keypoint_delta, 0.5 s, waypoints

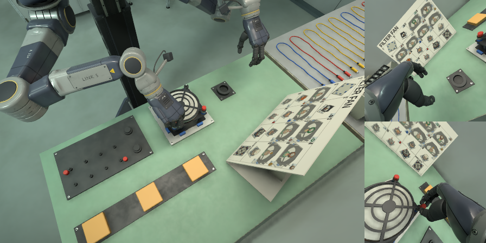R -28 573 309, 0 100 0, 77 0 -63, 7, tips 15 35 124, 24 56 126, 6 57 125, -10 43 56, -22 42 51. L 248 534 568, 0 100 -1, -51 1 86, 62, tips 15 -8 124, 23 -85 125, 6 -85 125, -10 -40 66, -22 -39 60. Base. Camera 680, 0 88 47, 100 0 0

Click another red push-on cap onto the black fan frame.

R500503501505500495495501504t502520493i498490496m500491495r500500500l501499500 L500500500500500500500500500t500500500i500500500m500500500r500500500l500500499 B500500500
